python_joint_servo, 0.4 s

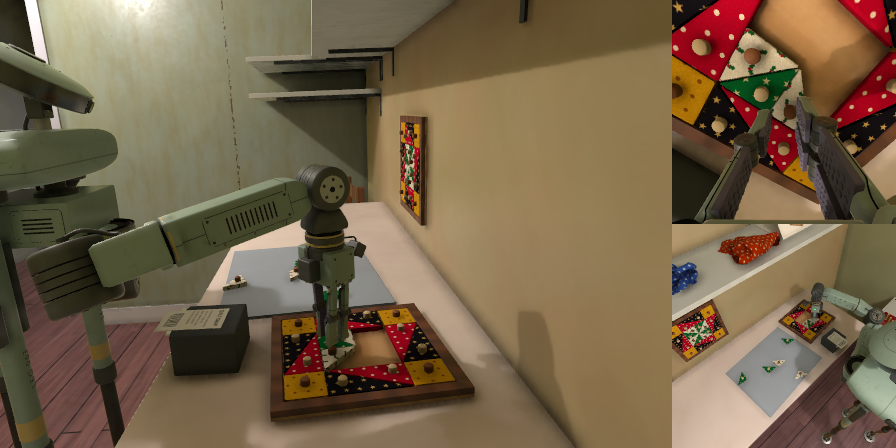R joints 75 107 -76 97 -71 101 -14, 677 -199 64, 0 0 -100, 64 -77 0, 23. Torso joints 518. Base. Camera 668 -890 426, 4 97 -25, 100 -5 -4
arm.servo_j([1.313, 1.870, -1.320, 1.691, -1.239, 1.769, -0.245])
arm.gripper.move(0.023)
torso.move(0.518)
base.move(0.000, 0.000, 0.000)

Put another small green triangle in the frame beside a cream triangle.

arm.servo_j([1.217, 1.924, -1.303, 1.747, -1.171, 1.754, -0.031])
arm.gripper.move(0.032)
